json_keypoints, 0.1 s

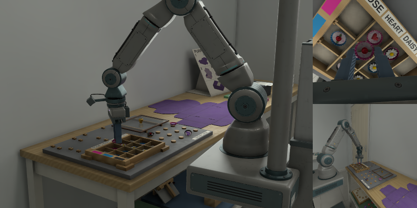R 499 89 879, -2 -2 -100, 68 -73 0, 31. Base. Camera -314 1274 1374, 47 -85 -25, -87 -48 0
{"arm": {"points": [501.7, 91.8, 998.9, 481.8, 107.5, 878.9, 516.4, 70.5, 879.0]}, "base": [0.0, 0.0, 0.000]}

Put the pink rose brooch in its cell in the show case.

{"arm": {"points": [517.4, 120.7, 993.8, 501.3, 139.8, 873.9, 532.4, 101.3, 873.8]}}
